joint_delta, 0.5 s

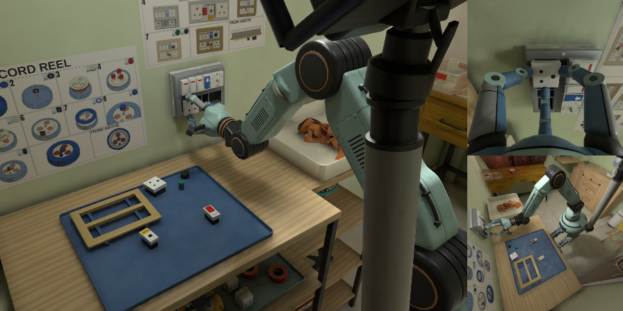R joints 1 28 105 -3 -55 32, 712 -4 179, 100 3 1, 1 -50 87, 40, tips 0 -30 146, 28 17 146, -19 11 145. Torso joints 149. Base. Camera -199 530 663, 68 -51 -53, -59 -81 1

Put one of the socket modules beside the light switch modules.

R499517465500519500485t500522491i476477485m514492493
